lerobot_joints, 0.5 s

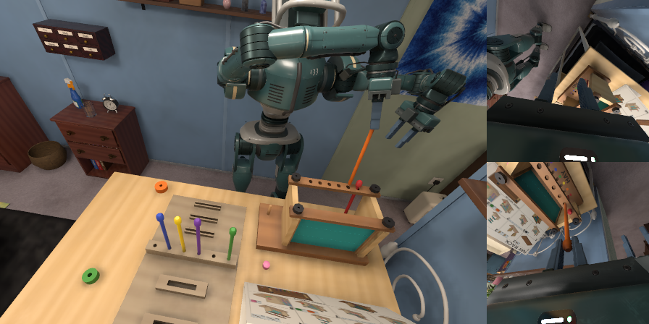R joints 124 -4 -85 81 -79 87 -148, 407 141 409, 38 15 -91, -79 57 -23, 17. L joints 101 83 -78 121 112 -100 -41, 334 324 294, 2 -20 -98, 99 11 -1, 39. Torso joints 507. Base. Camera 869 -304 719, -71 15 -69, 12 99 9
{"right_j1.pos": 123.5, "right_j2.pos": -4.2, "right_j3.pos": -85.1, "right_j4.pos": 81.2, "right_j5.pos": -79.2, "right_j6.pos": 87.0, "right_j7.pos": -148.3, "right_grip.pos": 15, "left_j1.pos": 100.8, "left_j2.pos": 83.4, "left_j3.pos": -77.7, "left_j4.pos": 121.5, "left_j5.pos": 112.0, "left_j6.pos": -100.3, "left_j7.pos": -41.2, "left_grip.pos": 36, "t1.pos": 507.3, "forward.pos": 0.0, "left.pos": 0.0, "turn_left.pos": 0.0}

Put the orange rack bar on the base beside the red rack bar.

{"right_j1.pos": 122.1, "right_j2.pos": -3.8, "right_j3.pos": -86.3, "right_j4.pos": 82.6, "right_j5.pos": -80.5, "right_j6.pos": 85.6, "right_j7.pos": -147.6, "right_grip.pos": 0, "left_j1.pos": 100.8, "left_j2.pos": 83.4, "left_j3.pos": -77.7, "left_j4.pos": 121.5, "left_j5.pos": 112.0, "left_j6.pos": -100.3, "left_j7.pos": -41.2, "left_grip.pos": 36, "t1.pos": 507.4, "forward.pos": 0.0, "left.pos": 0.0, "turn_left.pos": 0.0}
